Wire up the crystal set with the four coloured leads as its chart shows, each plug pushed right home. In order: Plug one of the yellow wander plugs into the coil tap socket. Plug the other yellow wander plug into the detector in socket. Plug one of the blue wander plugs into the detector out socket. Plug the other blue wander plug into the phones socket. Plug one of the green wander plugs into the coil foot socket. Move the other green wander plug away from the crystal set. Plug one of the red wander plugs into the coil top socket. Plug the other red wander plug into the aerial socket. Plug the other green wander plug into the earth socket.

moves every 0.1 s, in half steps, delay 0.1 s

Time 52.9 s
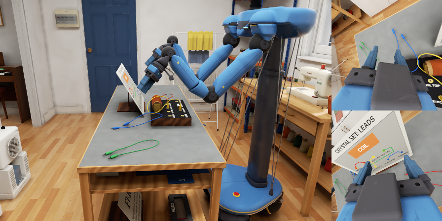C518 R470561674429570493517527595094e553588682 L468577555442577473533553578049e562585576

L465540507458568472500
L467540507458568472500
L469540508458570472500
L467536507458572472500
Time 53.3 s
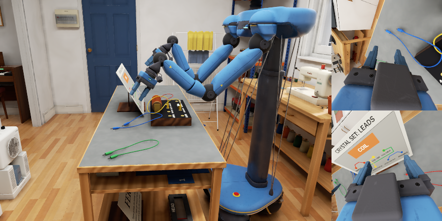C518 R469561674429570493517527595094e553588682 L461587556447581476576558529049e559583576

L469536506458572472500
L471536507459572474500
L473536507461572475500
L476536506462574473500
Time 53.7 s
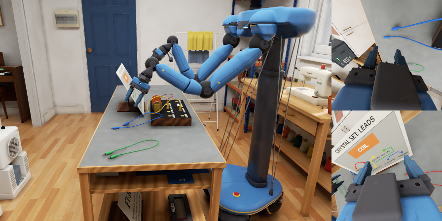C518 R469561674429570493517527595094e553588682 L453596558452585478585540467049e555578576

L480540505464572473500
L482542505467568476500
L486542504476552483500
L493540502486532490500
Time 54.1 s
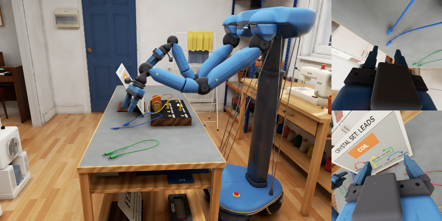C518 R469561674429570493517527595094e553588682 L448606559458588479554506416049e550573577

L498532501493514496500
L500520500498504499500
hold
L502502501
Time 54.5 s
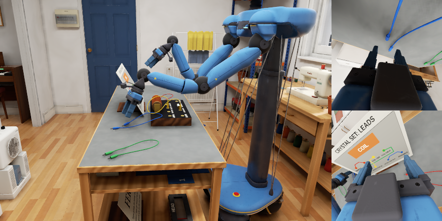C518 R469561674429570493517527595094e553588682 L447612560458588479545500411049e551573577

hold
L500500500
hold
hold
hold
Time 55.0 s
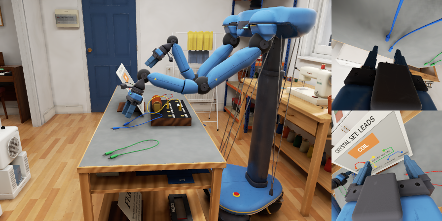C518 R469561674429570493517527595094e553588682 L447612560458588479546500411049e551573577

hold
hold
L502498499
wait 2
L500500500
hold
L500502500500500500483
L501514502498500501500
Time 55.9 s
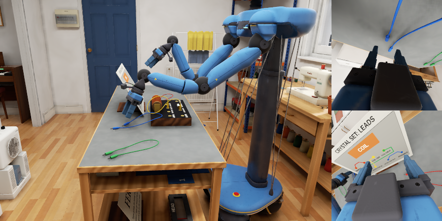C518 R469561674429570493517527595094e553588682 L447612559458588479546500411049e551573577

L501528504497500503500
L501540504498500506500
L501544502
L502538501498500501500
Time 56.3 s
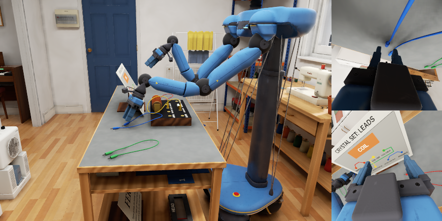C518 R469561674429570493517527595094e553588682 L448621560456587478546500411032e553576577

L500522500
L499510502
hold
hold
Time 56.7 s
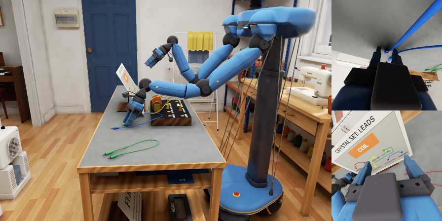C518 R469561674429570493517527595094e553588682 L448624560456587477546500411032e553577578

L500498500502500501468
hold
L501498498500500500500
hold
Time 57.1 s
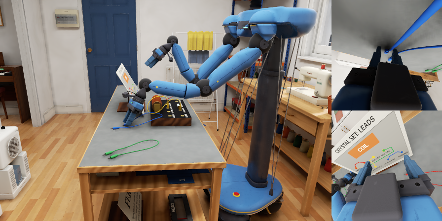C518 R469561674429570493517527595094e553588682 L448624560456587477546500411018e553577578

hold
hold
hold
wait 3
L502484501
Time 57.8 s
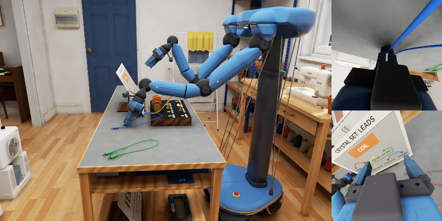C518 R469561674429570493517527595094e553588682 L448624560456587477546500411011e553577577

L501464502502496501500
L504450514511480505500
L509442527522462512500
L516442538531446517500
